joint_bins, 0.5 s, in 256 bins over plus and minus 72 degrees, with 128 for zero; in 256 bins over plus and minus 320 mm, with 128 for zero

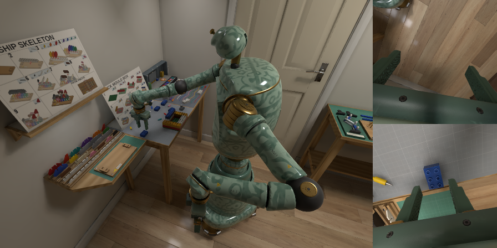R joints 72 4 -60 57 92 -118 11, 590 -57 69, 0 0 -100, -95 30 0, 46. L joints -62 54 56 135 101 -102 45, 216 470 83, 0 0 -100, 0 100 0, 110. Torso joints 279. Base. Camera 227 824 792, 8 -79 -61, -100 -10 0

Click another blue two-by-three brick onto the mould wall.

127 127 128 125 124 132 124 106 128 128 128 128 128 128 128 255 128 128 128 128
